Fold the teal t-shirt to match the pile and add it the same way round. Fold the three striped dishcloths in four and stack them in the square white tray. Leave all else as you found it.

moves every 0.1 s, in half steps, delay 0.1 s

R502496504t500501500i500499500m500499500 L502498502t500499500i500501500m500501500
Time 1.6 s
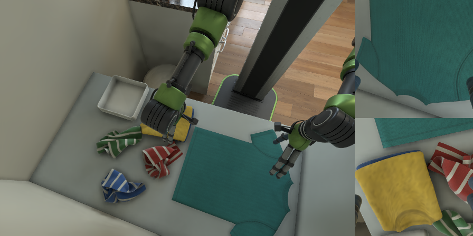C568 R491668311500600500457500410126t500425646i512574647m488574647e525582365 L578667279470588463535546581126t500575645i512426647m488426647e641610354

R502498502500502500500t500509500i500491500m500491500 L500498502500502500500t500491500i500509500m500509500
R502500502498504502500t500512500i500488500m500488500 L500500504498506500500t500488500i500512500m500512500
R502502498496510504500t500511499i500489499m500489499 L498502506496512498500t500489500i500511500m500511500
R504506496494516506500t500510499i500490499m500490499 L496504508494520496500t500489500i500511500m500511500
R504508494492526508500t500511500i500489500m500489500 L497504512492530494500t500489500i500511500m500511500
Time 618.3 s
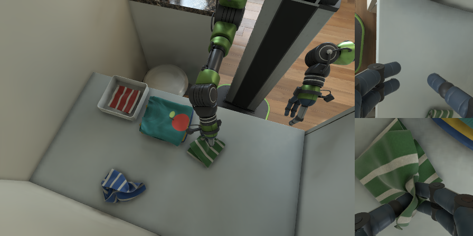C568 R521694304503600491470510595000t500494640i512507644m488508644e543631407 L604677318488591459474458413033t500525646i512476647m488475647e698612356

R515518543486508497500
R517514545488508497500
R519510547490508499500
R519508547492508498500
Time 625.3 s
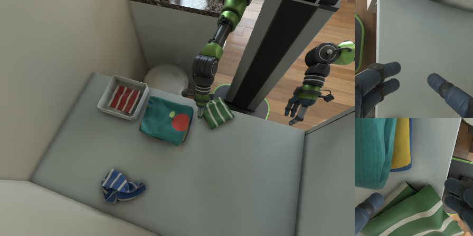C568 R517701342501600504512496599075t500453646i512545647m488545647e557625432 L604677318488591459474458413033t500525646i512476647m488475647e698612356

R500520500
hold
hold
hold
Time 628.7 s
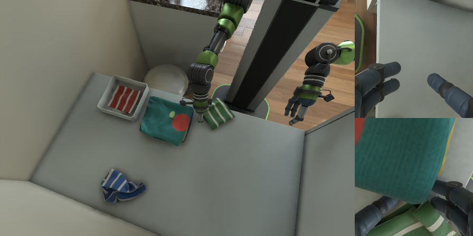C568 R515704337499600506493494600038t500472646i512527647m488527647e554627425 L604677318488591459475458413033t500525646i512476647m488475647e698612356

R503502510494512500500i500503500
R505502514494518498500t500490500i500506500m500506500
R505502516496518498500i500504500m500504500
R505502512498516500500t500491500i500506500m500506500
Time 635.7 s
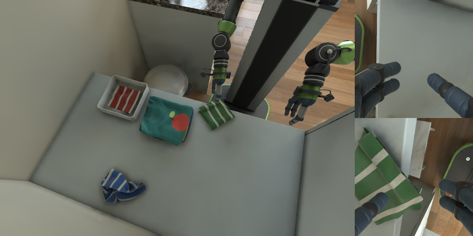C568 R537702357498591459505541591061t500460645i512538646m488539646e565607461 L604677319488591459475458413033t500525646i512476647m488475647e698612356

hold
B496500500
B486500500
B471500500
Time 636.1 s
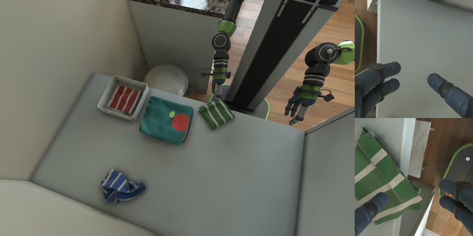C568 R537702358498591459505541591061t500460645i512538646m488539646e566607461 L604677319488591459474458413033t500525646i512476647m488475647e698612356

B457500499
B448500499
B444500499
B446500500
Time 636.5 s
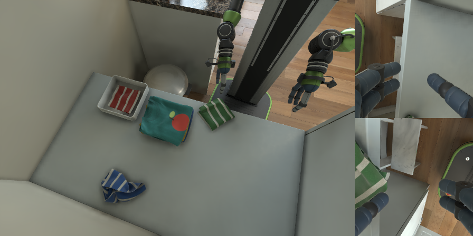C568 R545702375498591459505541591061t500460645i512538646m488539646e573607475 L612677335488591459474458413033t500525646i512476647m488475647e705612369

B454500500
B467500500
B482500500
hold
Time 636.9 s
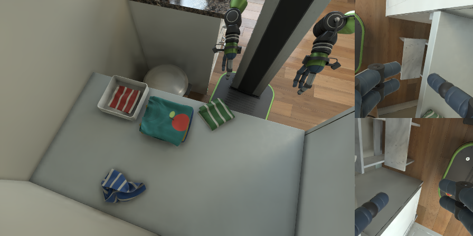C568 R553702391497591459505541591061t500460645i512538646m488539646e581608492 L619677352488590459474457413033t500525646i512476647m488475647e713612387

hold
hold
hold
hold
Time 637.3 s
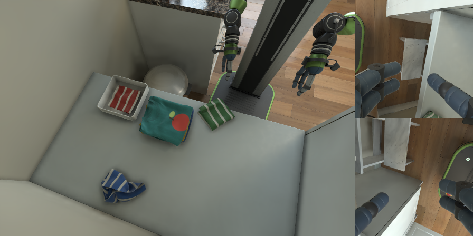C568 R552702390498591459505541591061t500460645i512538646m488539646e581608493 L619677351488591460474458413033t500525646i512476647m488475647e713612389

hold
hold
hold
hold
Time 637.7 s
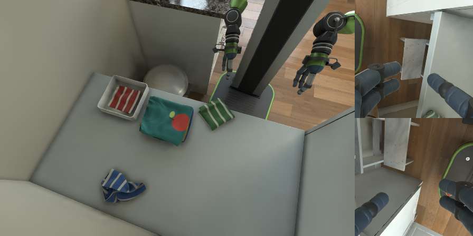C568 R553702391498591459505541591061t500460645i512538646m488539646e581607494 L619677352488590459474457413033t500525646i512476647m488475647e714612388

R493504490498500500500t500499500i500502500m500501500
R489506481494502500500
R480510465490502501500
R471512450486504501500
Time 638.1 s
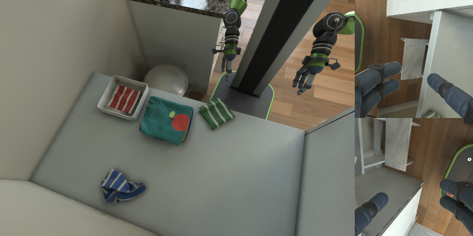C568 R552702389497591458506542591063t500459645i512540646m488539646e583608492 L619677351488591459474458413033t500525646i512476647m488475647e714612388

R466514440482504501500
R464516438480504501500
R466518440478504501500
R467516442476502501500
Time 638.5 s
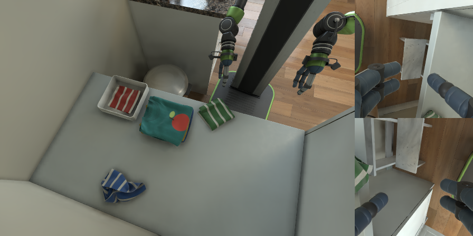C568 R547705380496586450507550586063t500459645i512540646m488540646e584613485 L619677351488591459474458413033t500525646i512476647m488475647e714612388

R471516444472502504500
R471516446468502504500
R473516449466502504500
R473516451466500502500
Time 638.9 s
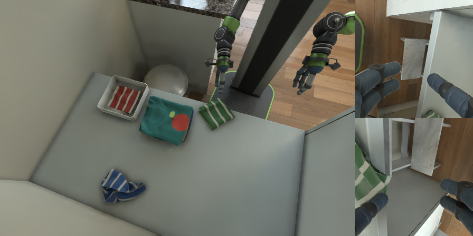C568 R543707371494578438507562578063t500459645i512540646m488540646e582618476 L619677351488591459474458413033t500525646i512476647m488475647e713612388

R475514453466500504500
R475514455466500504500
R480512463470500504500
R484508473476500501500
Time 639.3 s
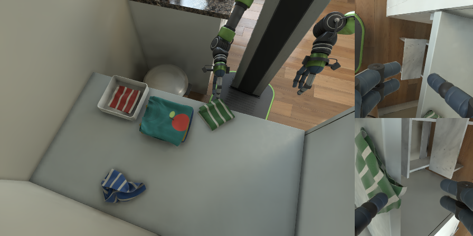C568 R539709363493565425506576565063t500459645i512540646m488540646e579623467 L619677351488591459474458413033t500525646i512476647m488475647e714612388

R491504484
hold
hold
hold
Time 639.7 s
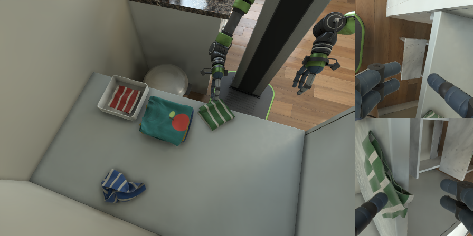C568 R537710361493559420505581559063t500459645i512540646m488540646e576626461 L619677351488591459474458413033t500525646i512476647m488475647e714612388

R500500500
hold
R500500498
R500500492
R499500484500502500500
R498500472
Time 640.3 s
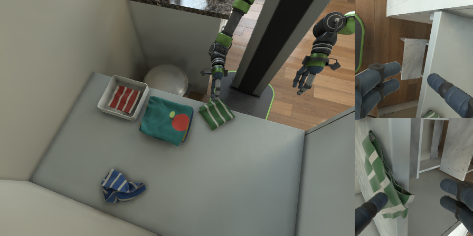C568 R537710360493559420506581559063t500459645i512540646m488540646e575626461 L619677351488591459474458413033t500525646i512476647m488475647e713612388

R498500464
R500500460500502500500
R500500458t500501500i500499500m500499500
R499498456500502500500
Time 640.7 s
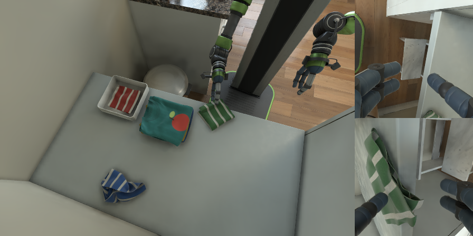C568 R537710355492559420506581559063t500459645i512540646m488540646e571627460 L619677351488591459474458413033t500525646i512476647m488475647e714612388

R500498458
R500496462
R500494470
R499490480t500505500i500496500m500496500
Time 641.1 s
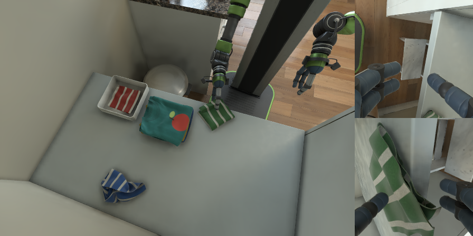C568 R537710348491559420507581559062t500460645i512539646m488539646e567628457 L619677351488591459474458413033t500525646i512476647m488475647e714612388

R500486492t500503500i500497500m500497500
R500484500t500501500i500499500m500499500
R500484506t500509499i500492499m500493499
R500484506t500510498m500492499
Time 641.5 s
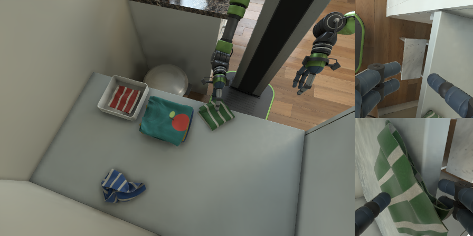C568 R537708346491559420506581559057t500463645i512537646m488536646e566628457 L619677351488591459474458413033t500525646i512476647m488475647e713612388

R500484506t500511498i500491499m500491499
R498484504t500506500m500494500
R500486504t500502501i500495500m500497500
R500488506t500501501i500495500m500498500
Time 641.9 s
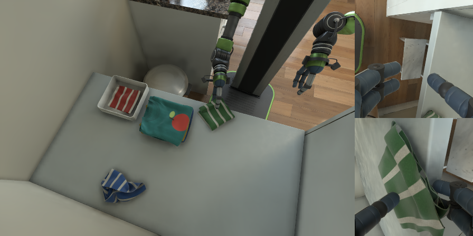C568 R537705347491559420507581559037t500474644i512531646m488527646e567627460 L619677351488591459474458413033t500525646i512476647m488475647e713612388

R500488506t500502500i500495500m500498500
R500488506i500495500m500497500
R498488504t500503500i500496500m500497500
Ri500496500m500497500
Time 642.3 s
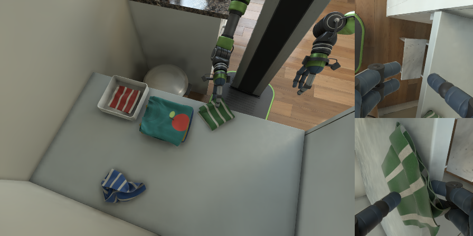C568 R537703348491559420507581559032t500476644i512526646m488525646e568627461 L619677351488591459474458413033t500525646i512476647m488475647e713612388

R500496502t500502500m500497500
Rt500502500i500496500m500497500
Rt500502500
Rt500503500i500496499m500498500
Rt500497501i500499500m500502501
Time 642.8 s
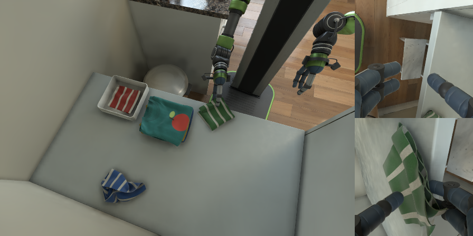C568 R537703349491559420507581559025t500480644i512524646m488521646e569626462 L619677351488591459474458413033t500525646i512476647m488475647e713612388

Rt500499501i500501500m500500501
R500498500t500502500i500497500m500498500
Rt500505499i500496499
R502498502i500495499m500497499
Rt500503499i500495499m500497499
Ri500495499
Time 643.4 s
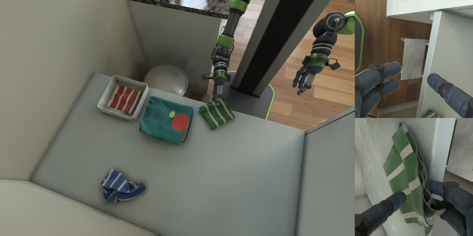C568 R537703349491559420507581559021t500482644i512523646m488519646e569626462 L619677351488591459474458413033t500525646i512476647m488475647e713612388

Rt500502500
hold
Rt500503500i500497500m500498500
Rt500497501i500500501m500501501
Rt500502500i500498500m500499500
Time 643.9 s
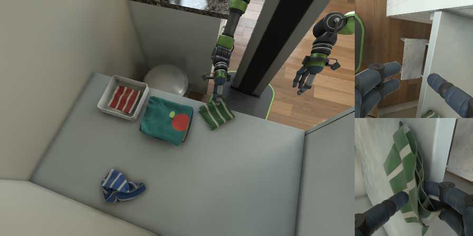C568 R538702349491559420506581559015t500485644i512518646m488517645e569626463 L619677351488591459474458413033t500525646i512476647m488475647e714612388

R502500502t500512495i500491497m500491497
Rt500502501i500497501m500497501
R502502504t500500502i500498501
Rt500498503i500499502m500500502
Rt500502502i500496501m500496501
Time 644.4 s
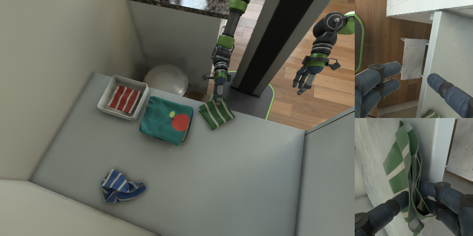C568 R538703349491559420506581559008t500489644i512514646m488514646e569626463 L619677351488591459474458413033t500525646i512476647m488475647e713612388

R500502502t500504500i500496500
Rt500505500i500495500m500495500
Rt500505500i500494500m500494500
Rt500505500m500494500
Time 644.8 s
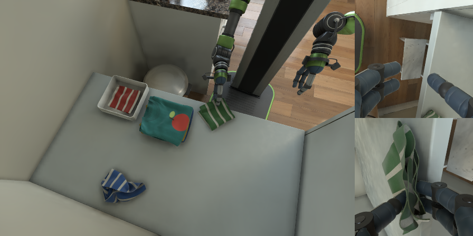C568 R538703349491559420506581559002t500491646i512511647m488511647e569626463 L619677351488591459474458413033t500525646i512476647m488475647e713612388

Ri500493499m500493499
Rt500502499i500492499m500491499
Ri500491498m500491498
Rt500511495i500492496m500491496
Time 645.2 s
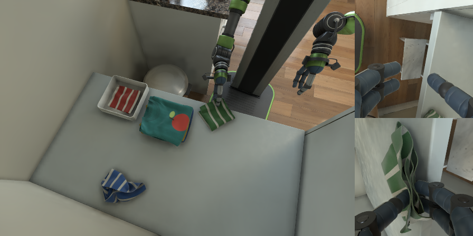C568 R538703349491559420506581559001t500490647i512509648m488508649e569626463 L619677351488591459474458413033t500525646i512476647m488475647e713612388

Rt500524488i500484491m500484491
Rt500533480i500476486m500476486
Rt500535478i500473485m500473484
Ri500474485
R500498500
R500490496506498500500
R498482492514496499500
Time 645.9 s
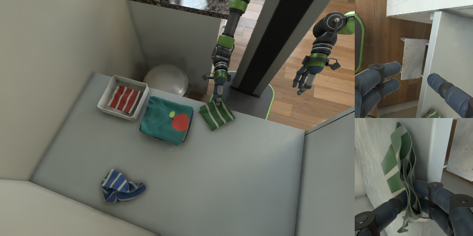C568 R538703349491559420506581559000t500491647i512507648m488507648e569626463 L619677351488591459474458413033t500525646i512476647m488475647e713612388

R497472486524494499500
R497464484530492498500
R497460480532490498500
R495458480532488498500
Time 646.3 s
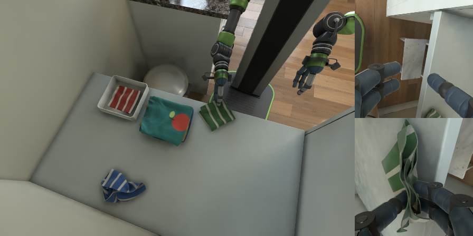C568 R538699347495568427505573568000t500491647i512507648m488507648e570625465 L619677351488591459474458413033t500525646i512476647m488475647e713612388

R493456480532488498500
R493458480532488500500
R495462482530490500500
R493470486524492501500
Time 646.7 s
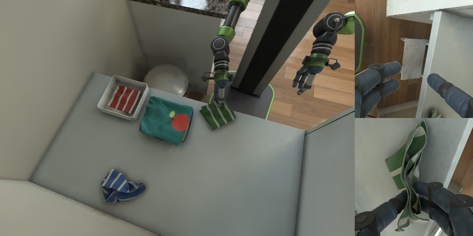C568 R538693344500580439500561580000t500491647i512507648m488507648e570625465 L619677351488591459474458413033t500525646i512476647m488475647e713612388

R496482492516496499500
R496490496510498499500
hold
hold
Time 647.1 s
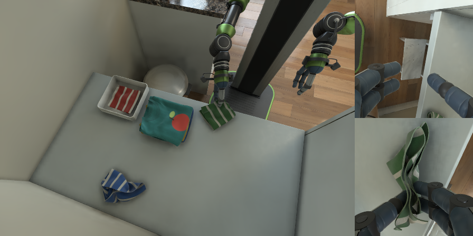C568 R537690343501585447498553585000t500491647i512507648m488507648e569626463 L619677351488591459474458413033t500525646i512476647m488475647e713612388

R500500502
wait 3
R500500502
R500500504
hold
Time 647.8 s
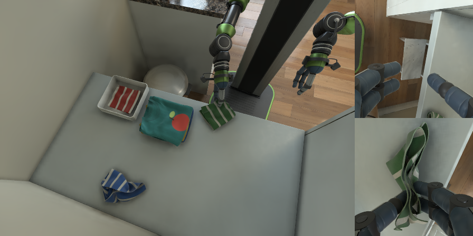C568 R537690343501585447498553585000t500491647i512507648m488507648e569626462 L619677351488591459474458413033t500525646i512476647m488475647e713612388

R500500502
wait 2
R500494496502498500500
R498486492506496500500
R495472482512492501500
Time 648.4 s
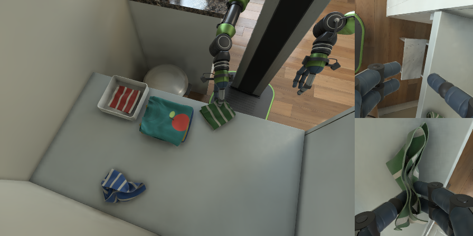C568 R537690343502585448498552585000t500491647i512507648m488507648e569626462 L619677351488591459474458413033t500525646i512476647m488475647e713612388

R493460476516488501500
R490450473522486503500
R489442475524484503500
R491440480526484502500
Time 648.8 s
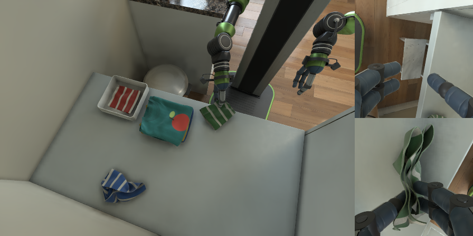C568 R537685340504589454492546588000t500491647i512507648m488507648e567628458 L619677351488591459474458413033t500525646i512476647m488475647e714612388

R491436486526484502500
R494434492526484504500t500533479
R494432496524486505500
R494430500524486505500
